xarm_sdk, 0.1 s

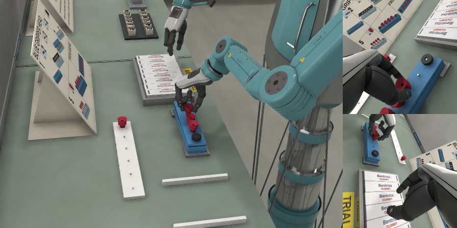R 356 -329 132, 0 0 -100, 67 74 0, 20, tips 15 22 124, 16 71 125, 6 43 74. L 365 -58 74, 0 0 -100, -94 34 0, 10, tips 15 -29 124, 15 -63 125, 7 -45 63. Base. Camera 645 1083 805, -17 -82 -54, -98 18 3
right.set_servo_cartesian([355.8, -329.0, 132.3, -180.0, 0.0, 138.1])
right.set_gripper_position(176)
right.move_thumb(14.9, 22.3, 124.3)
right.move_index(15.6, 71.1, 125.1)
right.move_middle(5.9, 43.3, 74.3)
left.set_servo_cartesian([365.4, -57.9, 74.4, 179.8, -0.3, -110.1])
left.set_gripper_position(92)
left.move_thumb(15.1, -28.6, 124.0)
left.move_index(15.2, -62.9, 125.0)
left.move_middle(6.8, -45.0, 63.0)
base.move(0.0, 0.0, 0.0)

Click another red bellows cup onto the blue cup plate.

right.set_gripper_position(173)
right.move_thumb(15.2, 22.7, 124.3)
right.move_index(15.4, 71.3, 125.1)
right.move_middle(6.3, 43.3, 73.9)
left.set_servo_cartesian([365.7, -58.6, 70.2, 179.8, -0.3, -110.1])
left.set_gripper_position(0)
left.move_thumb(16.4, -45.8, 119.0)
left.move_index(17.9, -46.5, 119.5)
left.move_middle(6.8, -44.6, 63.3)
